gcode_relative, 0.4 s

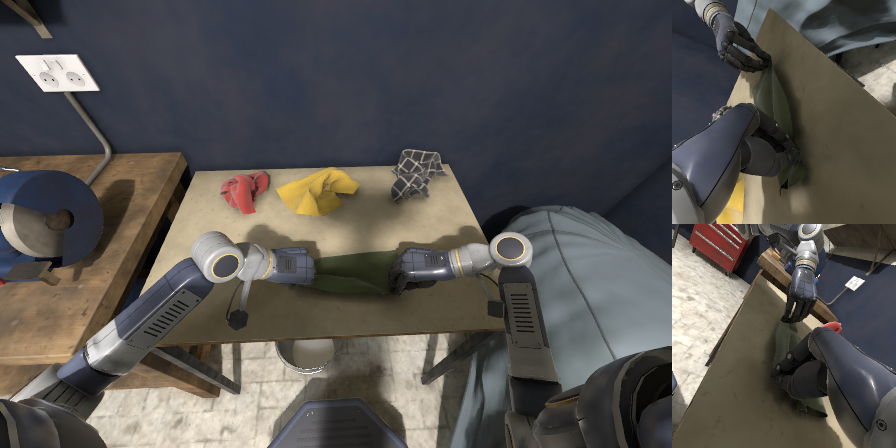R 384 -161 836, 6 36 -93, 16 92 37, 0, tips 13 42 124, 24 45 124, 4 51 127, -12 47 121, -28 49 109. L 420 63 831, 35 0 -94, 0 100 0, 0, tips 15 -40 124, 20 -54 125, 3 -49 126, -13 -47 122, -28 -49 110. Base. Head -3 50. Camera 110 -4 1402, 64 -3 -77, -5 -100 0

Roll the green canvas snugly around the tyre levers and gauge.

T1 G91 G1 X-5.7 Y0.1 Z-9.0 A0.0 B0.0 C0.2 S0.0
T2 G91 G1 X-3.9 Y-0.1 Z-5.5 A-0.1 B-1.3 C0.0 S0.0
